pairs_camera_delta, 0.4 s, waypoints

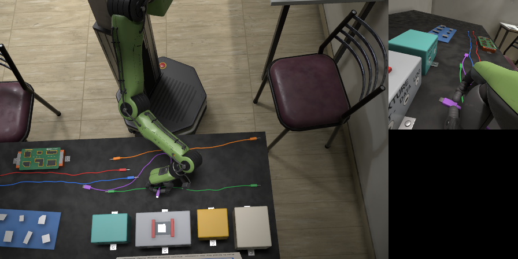R -138 240 1443, -10 68 72, -99 -15 0, 0, tips 17 35 106, 18 57 108, 7 44 64, -10 41 57. Base. Camera 1471, -2 -37 -93

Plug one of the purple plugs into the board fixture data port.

position x=-4 y=+11 z=+3 rotation rx=+2.6 ry=-5.7 rz=-9.9 grip=-1 thumb thumb_x=+1 thumb_y=+8 thumb_z=-4 index index_x=+2 index_y=-9 index_z=-5 middle middle_x=+0 middle_y=+1 middle_z=-1 ring ring_x=-1 ring_y=+2 ring_z=-1 | base forward=+0 left=+0 turn_left=+0.0
